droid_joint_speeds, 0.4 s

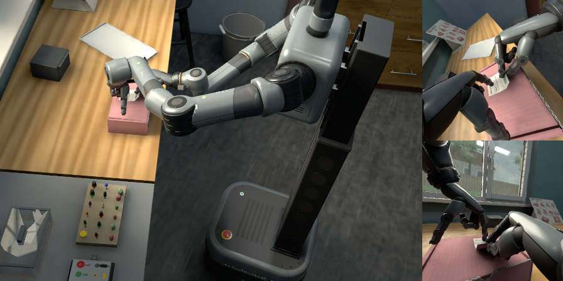R joints 25 27 -63 90 -45 -49 129, 596 36 850, 56 47 -68, 83 -34 45, 0, tips 16 39 123, 24 50 125, 6 44 69, -13 41 61. L joints 65 50 -76 86 87 -48 -14, 629 110 848, -7 14 -99, -49 86 15, 71, tips 17 13 122, 29 -105 123, 6 -44 75, -13 -40 66. Torso joints 656. Base. Camera 51 1261 2095, 13 -66 -74, -94 -32 11

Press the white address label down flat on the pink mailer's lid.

[0.00, 0.00, 0.00, 0.00, 0.00, 0.00, 0.00, 1.00, -0.001, -0.007, 0.003, 0.000, 0.011, 0.003, 0.000, 0.000, 0.000, 0.000, 0.000, 0.000, 0.00, 0.00, 0.00, 0.00, 0.00, 0.00, 0.00, 0.43, 0.000, 0.000, 0.000, 0.000, 0.017, 0.005, 0.000, 0.000, 0.000, 0.000, 0.000, 0.000, 0.000, 0.000, 0.000, 0.000]
